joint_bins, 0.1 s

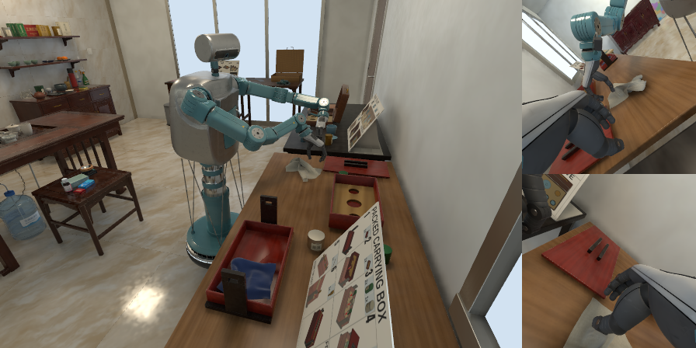R joints 65 -2 -65 68 14 -84 69, 597 21 68, 0 0 -100, 98 -18 0, 42, tips 15 18 125, 21 75 125, 4 75 125. L joints 79 32 -74 44 122 -75 -86, 597 211 95, 0 -17 -98, -4 98 -17, 31, tips 15 -24 125, 21 -70 126, 4 -69 125. Torso joints 279. Base. Camera 662 -1300 664, -24 85 -47, 97 26 -3

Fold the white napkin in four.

127 128 122 122 129 136 132 113 128 128 128 128 128 128 128 128 128 128 128 128 128 128 128 128 81 128 128 128 128 128 128 128 128 128 128 128 128 128
